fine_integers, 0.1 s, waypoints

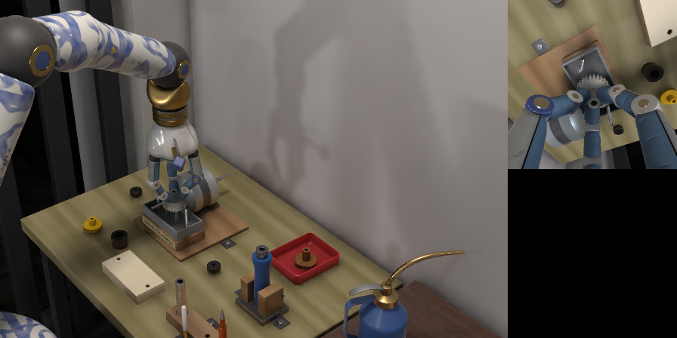R 527 205 103, -1 0 -100, -62 79 0, 8, tips 0 -11 146, 12 7 147, -10 6 146. Base. Camera -40 -891 950, 47 70 -55, 83 -56 0
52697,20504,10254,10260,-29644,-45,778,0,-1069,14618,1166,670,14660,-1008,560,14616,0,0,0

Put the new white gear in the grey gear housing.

52867,20463,9653,10257,-29639,-81,0,0,-225,14170,-12,-41,13974,-24,52,14043,7,11,6
